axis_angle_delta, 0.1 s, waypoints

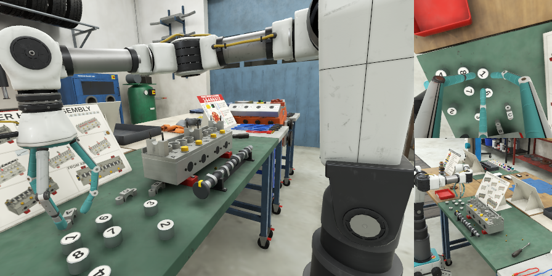R 474 225 857, 0 -1 -100, 77 -64 1, 43, tips 0 -28 200, 24 14 200, -24 14 199. Base. Camera 49 368 1083, 53 -82 -23, -84 -54 -4

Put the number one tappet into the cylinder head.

position: 0.0 0.1 -0.5; rotation: 0.82 -0.55 0.18 0.4; gripper: 4.3; thumb: 0.0 0.1 0.0; index: 0.0 0.0 0.0; middle: 0.0 0.0 0.0
base: 0.0 0.0 0.0
